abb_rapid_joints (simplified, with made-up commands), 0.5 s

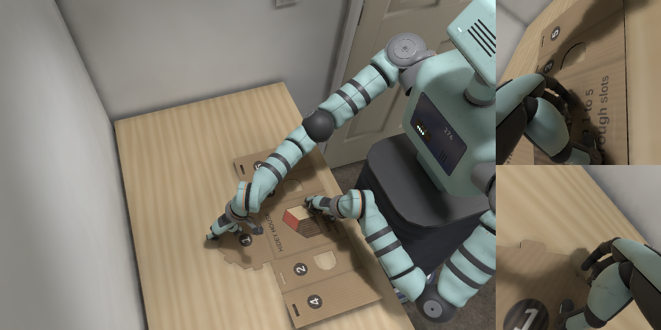R joints 71 3 -32 35 41 -78 65, 654 -23 14, -14 2 -99, 99 -9 -14, 29, tips 13 11 90, 13 68 91, 5 36 62. L joints 40 29 -60 118 51 -84 54, 361 -16 1, 0 0 -100, -63 78 0, 28, tips 13 -11 90, 13 -68 91, 5 -36 62. Torso joints 254. Base. Camera 734 446 1080, -17 -54 -83, -95 31 -1
T_ROB_R: MoveAbsJ [70.9,2.8,-32.0,35.3,40.8,-78.2,65.0], v10, fine, tool0;
T_ROB_R: g_MoveTo 28.6;
T_ROB_R: Set_thumb [13.4,10.9,90.5];
T_ROB_R: Set_index [13.2,67.7,91.4];
T_ROB_R: Set_middle [5.1,36.4,62.1];
T_ROB_L: MoveAbsJ [40.2,29.4,-59.6,118.3,50.7,-83.9,54.2], v10, fine, tool0;
T_ROB_L: g_MoveTo 28.1;
T_ROB_L: Set_thumb [12.7,-11.3,90.3];
T_ROB_L: Set_index [13.0,-67.8,90.9];
T_ROB_L: Set_middle [4.9,-36.3,62.5];
Set_torso [253.6];
Set_base [0.0,0.0,0.0];

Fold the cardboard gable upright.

T_ROB_R: MoveAbsJ [71.4,2.7,-32.1,33.6,40.6,-76.8,64.1], v20, fine, tool0;
T_ROB_R: Set_thumb [13.3,10.6,90.3];
T_ROB_R: Set_index [13.3,67.7,91.4];
T_ROB_R: Set_middle [5.8,36.4,62.1];
T_ROB_L: MoveAbsJ [39.8,29.3,-60.0,117.3,50.0,-82.5,53.2], v10, fine, tool0;
T_ROB_L: g_MoveTo 28.5;
T_ROB_L: Set_thumb [13.6,-10.4,91.3];
T_ROB_L: Set_index [13.1,-67.1,91.5];
T_ROB_L: Set_middle [5.3,-36.3,62.3];
Set_torso [252.8];
Set_base [0.0,0.1,0.0];
